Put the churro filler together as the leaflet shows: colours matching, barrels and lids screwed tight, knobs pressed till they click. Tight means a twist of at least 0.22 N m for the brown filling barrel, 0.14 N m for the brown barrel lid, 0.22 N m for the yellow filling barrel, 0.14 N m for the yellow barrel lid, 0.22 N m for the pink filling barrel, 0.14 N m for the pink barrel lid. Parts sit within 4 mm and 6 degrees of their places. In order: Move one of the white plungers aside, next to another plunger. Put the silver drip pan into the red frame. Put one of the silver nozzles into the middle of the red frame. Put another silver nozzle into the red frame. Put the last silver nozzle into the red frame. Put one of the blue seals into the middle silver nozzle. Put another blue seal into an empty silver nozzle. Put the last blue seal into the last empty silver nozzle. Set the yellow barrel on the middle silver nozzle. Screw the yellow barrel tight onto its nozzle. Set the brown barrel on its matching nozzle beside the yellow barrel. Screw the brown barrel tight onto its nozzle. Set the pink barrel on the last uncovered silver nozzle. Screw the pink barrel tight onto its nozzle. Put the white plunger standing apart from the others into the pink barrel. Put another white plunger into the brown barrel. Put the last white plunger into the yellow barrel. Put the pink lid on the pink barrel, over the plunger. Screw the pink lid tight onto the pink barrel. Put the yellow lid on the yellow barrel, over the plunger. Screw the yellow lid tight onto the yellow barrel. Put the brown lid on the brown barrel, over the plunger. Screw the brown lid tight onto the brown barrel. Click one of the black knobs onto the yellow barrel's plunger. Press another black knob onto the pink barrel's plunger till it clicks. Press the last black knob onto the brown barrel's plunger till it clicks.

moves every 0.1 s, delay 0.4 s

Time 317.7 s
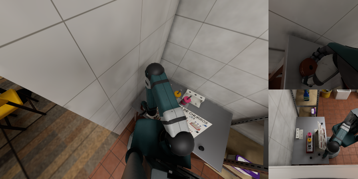C559 R524730329500600500474500596053t515511625i524580625m507579625e527594331

R499454502488500497500
R499451502485500496500
R500447501487500496500
R501445501491500497500
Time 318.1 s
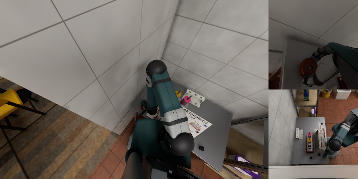C559 R524720329501600496474504597053t515511624i524579626m507579625e529578326

R501445501
R503445502498501499500
R510447506499504500500
R518450510499507500500
